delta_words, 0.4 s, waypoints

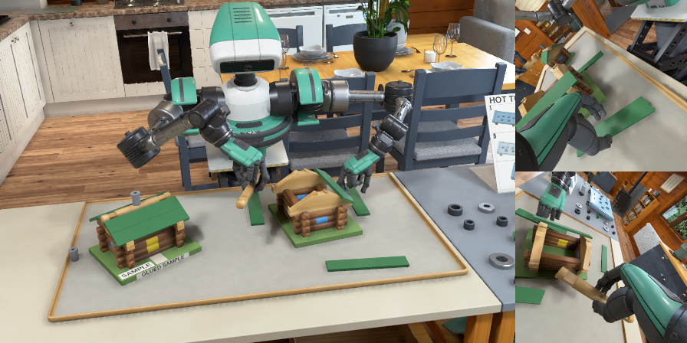R -43 630 1262, 1 100 -1, 96 -1 -27, 15, tips 15 32 124, 23 62 125, 7 62 125, -10 42 56, -22 42 51. L 260 768 1487, 1 100 0, 99 -1 11, 36, tips 15 -22 124, 24 -72 126, 6 -72 126, -10 -40 66, -21 -39 60. Base. Camera 1627, -2 42 91, 100 4 0

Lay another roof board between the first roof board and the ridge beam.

R right 123 away 80 ccw 25 close 15t502517494i499492497m499491496r500500500l500500500 L right 0 tipaway 0 open 1t500500500i500500500m500499500r500500500l500500500 B500500500
